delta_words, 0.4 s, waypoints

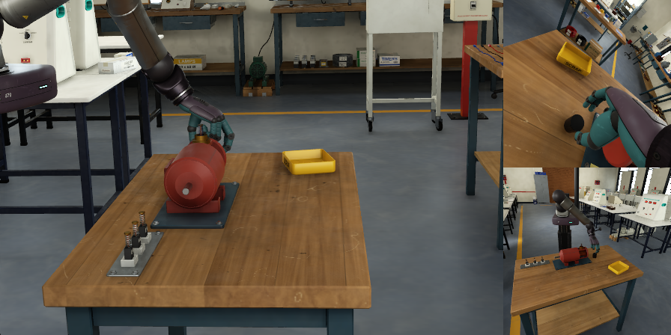R -115 455 1975, 0 100 0, 100 0 -9, 51, tips 15 14 125, 24 80 125, 6 80 125, -10 41 64, -22 40 58. Base. Camera 531, -1 25 97, 100 3 0

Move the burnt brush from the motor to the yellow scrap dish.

R up 2 tipaway 0 open 1t500497500i499504501m500495498r500500502l501500502 B500500500
